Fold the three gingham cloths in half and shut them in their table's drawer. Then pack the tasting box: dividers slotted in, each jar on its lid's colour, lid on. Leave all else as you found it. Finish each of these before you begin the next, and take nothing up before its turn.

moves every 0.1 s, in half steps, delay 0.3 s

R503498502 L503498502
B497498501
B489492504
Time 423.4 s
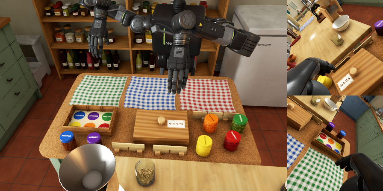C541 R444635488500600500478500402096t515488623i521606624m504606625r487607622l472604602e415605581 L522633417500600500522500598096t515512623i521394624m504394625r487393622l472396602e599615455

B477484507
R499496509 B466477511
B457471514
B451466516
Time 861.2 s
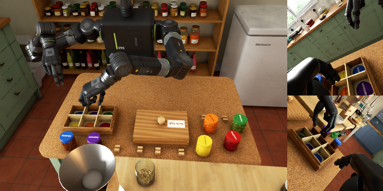C541 R396651453504599487527486405096t515489623i524605625m506606625r490540566l479539559e341655523 L442655412486599498597514521032t515477624i524430626m507430626r490460566l479461560e534639452

R515498457502506501500i500498501m500498500 L572488475502472497500
R516498456502508501500 L574490473502472497500t500503500i500496499m500496499
R515498453503508502500t500501500m501500500 L572490475502472497500
R517498450504508500500t500506501i500499500m500497500r500500499 L574492473501472498500t501504500i500497500m500497500
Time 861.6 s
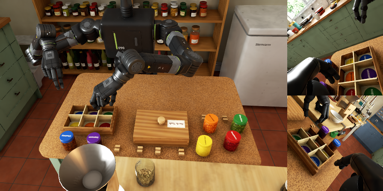C541 R398651446504599488525487404096t515491624i523602625m506604625r490540566l479539559e344656516 L455653407488599498592512538039t515480624i524426626m507426626r490460566l479461560e544637453

R519500446504506500500t500502500i500498500m500498500r500499500 L575490474501472498500i500497500m500497500
R519500446502508501500t500505501m500497500r500500499 L575494474502472497500t500504500i500497500m500497500
R518500445502508501500t500499500m500499500r500500501 L575492474502474497500t500503500i500497500m500497500e538486514
R518498445502508501500i500499500m500499500r500501500 L575494474502474497500t500503500i500497500m500497500
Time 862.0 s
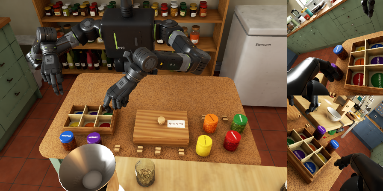C541 R401651437503600491520490402092t515494625i523601626m506601625r490540566l479539559e349657506 L468652402490599497583510555046t515484624i524422625m507422625r490460566l479461560e552636455

R517500447502508501500t500499500i501500500 L576494472502474497500t500503500i500497500m500497500
R517500450502506501500t500505501i500498501m500497500r500500499 L574498473502474497500t500503500i500497500m500497500
R516500448502506501500t500502500i500498500m500498500r500499500 L574496473502476497500t500503500i500497500m500497500
R516500448502506501500t500505501i500497500m500497500 L572496475501478498500t500503500
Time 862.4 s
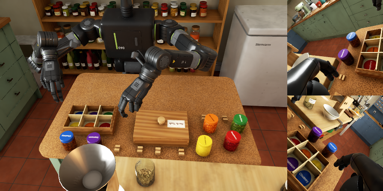C541 R404652426502600493515493401091t515494625i523600626m506600625r490540566l479539559e356656497 L483651396493600497573508568054t515488624i524419625m507418625r490460566l479461560e560634458

R516500451502506501500t500497499i500502499m500499500 L572498475501478498500t500503500i500497500m500497500
R516500451502506501500t500499500i500501500m500499500 L575500474501478498500i500498500
R515500450502506501500t500507501i500496501m500495500r500501498l500500499 L575502474502478497500t500502500i500498500
R516502448502508501500t500501499i500496500m500499500r500501500l500500501 L575502474502478497500e518492509
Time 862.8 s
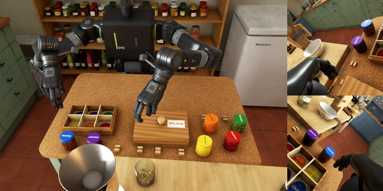C541 R407652416501600495511495401084t515498625i524597626m506597625r490540566l479539559e362654489 L496651391495600497561506579061t515491624i524415625m507415625r490460566l479461560e566634461

R516502448503508499500t500503500i500498500m500498500l501500500 L574502473502478497500t500502500i500498500m499498500e517490511
R516502448503506499500t500494499i500503499r500500501l500500501 L574502473502478497500
R516500448502506501500t500500499i500498499 L574502473501478498500t500502500i500498500m500498500
R515504450502506501500t500507500i500497500m500496500r500500499l500500499 L572506475501480498500t500502500
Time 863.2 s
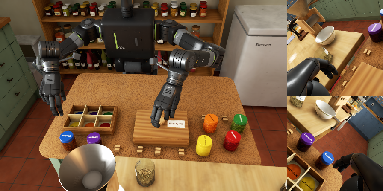C541 R410653406500600497507497400079t515501625i524595626m506594625r490540565l479539559e368652483 L510652386497600498549503587065t515493624i524413625m507413625r490460566l479461560e570633463

R515504450500506500500t500499500i500499500m500499500r500500499l501500500 L571506473501482498500t500502500i500498500m500498500
R514504452500504500500t500501500i500499500m500499500r499500500 L570506475499484497500t500502500
R512506454500504500500t500505500i500495500m500497500r500500499l500500499 L567506476500484496500t500502500i500498500m500498500
R512508458500504500500t500498499i500499500m500499500r500500501l499500500 L564508476499486497500
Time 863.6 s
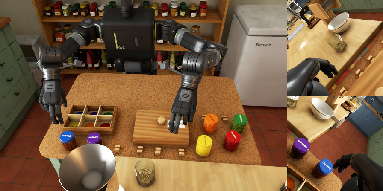C541 R413654396500600499503499400076t515502625i524593625m506592625r490540565l479539559e375649477 L525653380498600499537502593069t515495624i524411625m506411625r490460566l479461560e573632465

R511512460500504500500t500498500i500499500l500500501 L563512478501488498500
R511520460t500499500l500500501 L564524476501490498500
R511532464500502500500 L560536479501490498500
R507546474 L543550484
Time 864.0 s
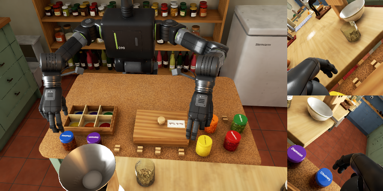C541 R415656387500600500500500400074t515502625i524591625m506590625r490540565l478539559e382646473 L537655375499600499527501596073t515497624i524409625m506409625r490460566l479461560e574633466

R504554486 L526556493e508520505
R499552497 L510552499
R497540501 L501538503
R496520502 L496520502
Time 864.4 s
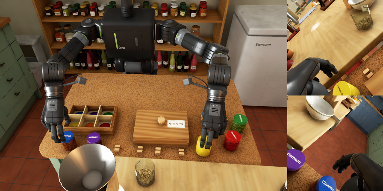C541 R418663381500600500499500400074t515502625i524591625m506591625r490540566l478539560e388646471 L548663371500600500522500597073t515497624i524409625m506409625r490460566l479461560e575635466

hold
hold
hold
hold
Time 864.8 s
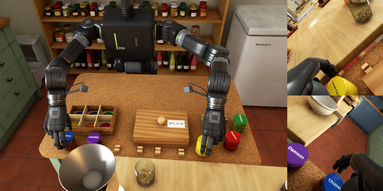C541 R417670380500600500499500400074t515502625i524591625m506591625r490540566l478539560e388651471 L549670371500600500522500597073t515497624i524409625m506409625r490460566l479461560e577638467

hold
L495496504
R498498503 L493496503
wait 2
L498496503
hold
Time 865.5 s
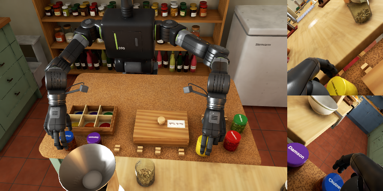C541 R418670380500600500499500400074t515502625i524591625m506591625r490540566l478539560e388651471 L548670371500600500522500597073t515497624i524409625m506409625r490460566l479461560e577638467

Rt500501500i500497500m500497500
Rt500503500i500495500m500495500
Ri500495500m500495500
Rt500503500i500495500m500495500
Rt500503500i500495500m500495500
Rt500503500i500495500m500495500
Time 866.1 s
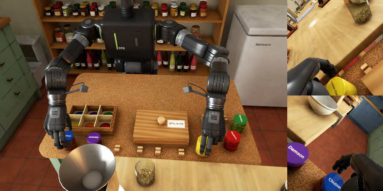C541 R417670380500600500499500400070t515503625i524588625m506588625r490540566l478539560e388651472 L548670371500600500522500597073t515497624i524409625m506409625r490460566l479461560e576638467

Rt500503500i500495500m500495500
Rt500503500i500495500m500495500
Rt500503500i500495500m500495500
Rt500503500i500495500m500495500
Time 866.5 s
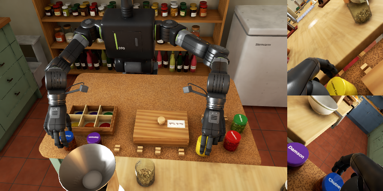C541 R417670380500600500499500400060t515507625i524582625m506582625r490540566l478539560e388651472 L548670371500600500522500597073t515497624i524409625m506409625r490460566l479461560e576638467

Rt500504500i500495500m500495500
Rt500504500i500501500m500501500
Rt500505499i500498499m500498499
Rt501516498i499492499m500492498r500500498l501500498
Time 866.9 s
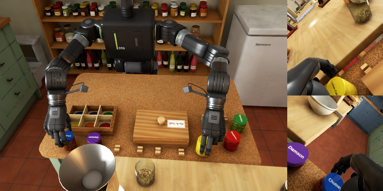C541 R417670380500600500499500400052t515510625i524577625m506577625r490540566l478539560e388651471 L548670371500600500522500597073t515497624i524409625m506409625r490460566l479461560e577638467

Rt502527495i498484497m500485496r500500497
Rt502530494i498483497m500484495l501500497
Rt502532493i498482496m500483495r500500497
Rr500500497l501500497
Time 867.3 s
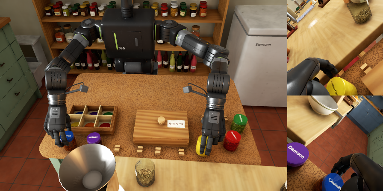C541 R417670380500600500499500400048t515513624i524576625m506576625r490540566l478539559e388651472 L548670371500600500522500597073t515497624i524409625m506409625r490460566l479461560e577638467

Rr500500497
Rt502533492r500500497l500500498
Rr500500497l500500498
hold
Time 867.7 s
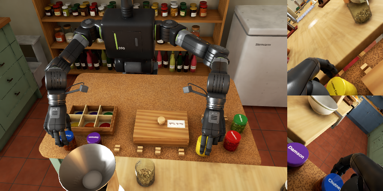C541 R417670380500600500499500400046t515513624i524574625m506574625r490540562l479539556e388651472 L548670371500600500522500597073t515497624i524409625m506409625r490460566l479461560e577638467

R498490503r500501498l500501498
R498480503
R499462502
R499446502r499501499l500501499
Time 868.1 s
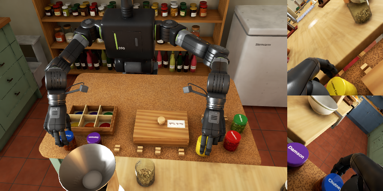C541 R417670380500600500499500400046t515514624i524574625m506574625r490540559l479539553e388651472 L548670371500600500522500597073t515497624i524409625m506409625r490460566l479461560e577638467

R499434509
R499432521e495462497
R499440532r500501499l500501499
R497458543
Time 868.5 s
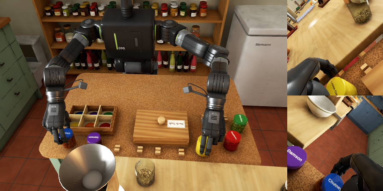C541 R417664380500600500499500400046t515513624i524574625m506574625r490541557l479541552e388648471 L548670371500600500522500597073t515497624i524409625m506409625r490460566l479461560e577638467

R499474551
R498484560502502501500
R501486567
R499490570
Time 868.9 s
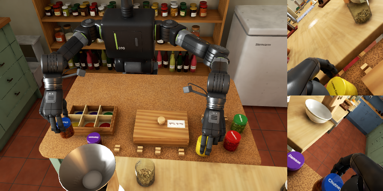C541 R417654385500600500499500400046t515513624i524574625m506574625r490542556l478542551e386643471 L548670371500600500522500597073t515497624i524409625m506409625r490460566l479461560e577638467

R500494571
R499496570
R500500568
R499502566
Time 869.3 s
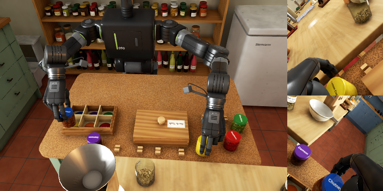C541 R418652395499600500498500400046t515513624i524574625m506574625r490542556l478542551e379647474 L548670371500600500522500597073t515497624i524409625m506409625r490460566l479461560e577638467

R500504564e469510523
R499504563e461498528
R499510554e465498525
R500514542e476506520
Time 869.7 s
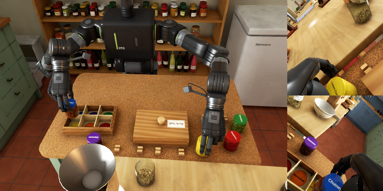C541 R418652409500600500498500400046t515513624i524574625m506574625r490542556l478542551e374651479 L548670371500600500522500597073t515497624i524409625m506409625r490460566l479461560e576638467

R500514526e487510513
R499506513e494504506
hold
hold
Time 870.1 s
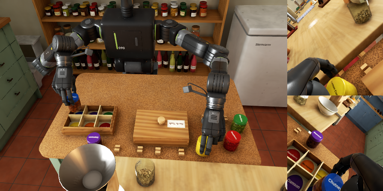C541 R418654419499600500498500400046t515513624i524574625m506574625r490542556l478542551e367651483 L548670371500600500522500597073t515497624i524409625m506409625r490460566l479461560e576638467

hold
hold
hold
hold
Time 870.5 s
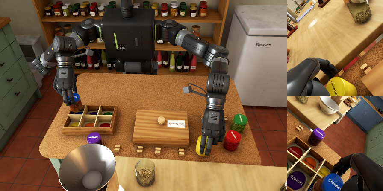C541 R418655421500600500498500400046t515513624i524574625m506574625r490542556l478542551e366652484 L548670371500600500522500597073t515497624i524409625m506409625r490460566l479461560e576638467

R501498503
R501502503
R501508503
R501510503
R501510503
R499510502
R499510502
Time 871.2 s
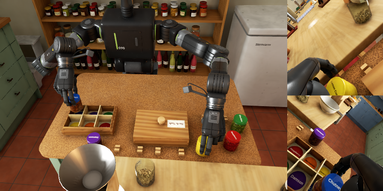C541 R418657421500600501498501400046t515513625i524574625m506574625r490542556l478542551e367652484 L548670371500600500522500597073t515497624i524409625m506409625r490460566l479461560e576638467

R498510503
R498510503t503533492r500501500
R499510502
R499510502
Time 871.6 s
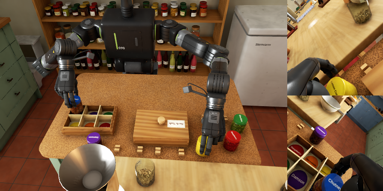C541 R418659421500600501498501400046t515513625i524574625m506574625r490542556l478542551e366654485 L548670371500600500522500597073t515497624i524409625m506409625r490460566l479461560e576638467

R499510502
R499510502
R499510502
R501510503
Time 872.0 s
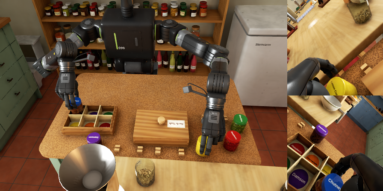C541 R418662421500600501498500400046t515513625i524574625m506574625r490543556l478542551e366655486 L548670371500600500522500597073t515497624i524409625m506409625r490460566l479461560e576638467

R500510504
R501510503
R499508502
R499506502
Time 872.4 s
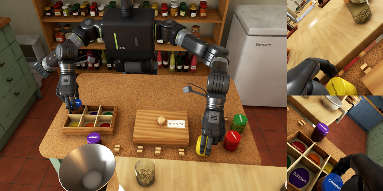C541 R418664421500600501498501400046t515513625i524574625m506574625r490543556l478542551e366657487 L548670371500600500522500597073t515497624i524409625m506409625r490460566l479461560e576638467

R498504503
R498502503
R499502502
R499504502
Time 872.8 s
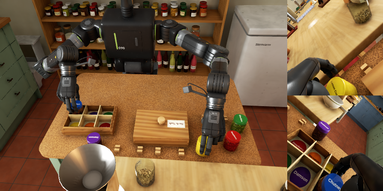C541 R418666421500600501498501400046t515513625i524574625m506574625r490543556l478542551e365658487 L548670371500600500522500597073t515497624i524409625m506409625r490460566l479461560e576638467

R499504502
R501504503
hold
hold
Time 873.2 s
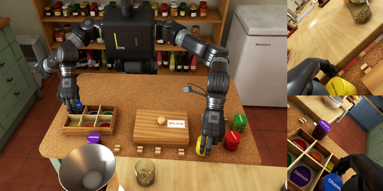C541 R418668421500600501498501400046t515513625i524574625m506574625r490543556l478542551e365659488 L548670371500600500522500597073t515497624i524409625m506409625r490460566l479461560e576638467

R499496502
hold
hold
hold
hold
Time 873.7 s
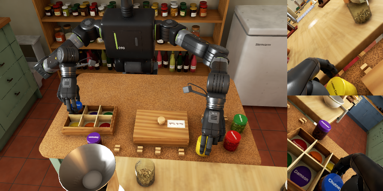C541 R418668421500600500498500400046t515513625i524574625m506574625r490543556l478542551e365659488 L548670371500600500522500597073t515497624i524409625m506409625r490460566l479461560e576638467

hold
R501498503t501517498i499491499m500491498
Rt499500500i500499500m500499500
Rt500499500i500501500m500501500
Rt500499500i500502500m500502500
Rt500499500i500502500m500502500
Rt500498500i500503500m500502500
Rt500494500i500508500m500509500r500498503l500499503
